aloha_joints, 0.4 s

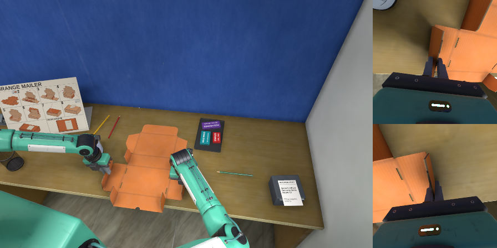R joints 36 27 -58 83 44 -86 34, 572 -174 20, 0 -2 -100, 17 -99 2, 2. L joints 58 45 -94 101 65 -61 71, 507 190 57, 2 -15 -99, 16 -97 15, 12. Torso joints 752. Base. Camera 57 -398 1094, 61 23 -76, 32 -95 -4
[1.018, 0.777, -1.641, 1.758, 1.127, -1.069, 1.231, 0.11, 0.635, 0.472, -1.011, 1.449, 0.759, -1.497, 0.602, 0.02, 0.752, 0.000, 0.000, 0.000]

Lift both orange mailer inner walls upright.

[1.037, 0.719, -1.685, 1.723, 1.067, -1.204, 1.293, 0.09, 0.634, 0.472, -1.012, 1.452, 0.757, -1.495, 0.604, 0.00, 0.752, 0.000, 0.000, 0.000]
